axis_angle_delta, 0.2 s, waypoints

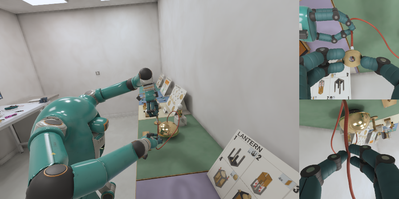R 480 -75 201, 40 84 -36, -87 47 12, 1, tips 0 -11 147, 12 7 148, -12 8 148. L 488 -55 328, 14 -18 -97, 34 93 -13, 22, tips 0 25 130, 12 -14 131, -12 -14 131. Base. Camera 453 -738 643, 1 95 -30, 99 -5 -10

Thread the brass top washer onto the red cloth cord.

right position: 0.0 0.0 0.0; gripper: 0.0; thumb: 0.0 1.0 -0.4; index: 0.0 -0.6 -0.3; middle: 0.0 -0.7 -0.3
left position: 0.1 -0.2 -1.3; rotation: -0.54 -0.53 -0.65 0.2; gripper: 0.8; thumb: 0.0 -0.5 -0.2; index: 0.0 0.4 -0.2; middle: 0.0 0.4 -0.2
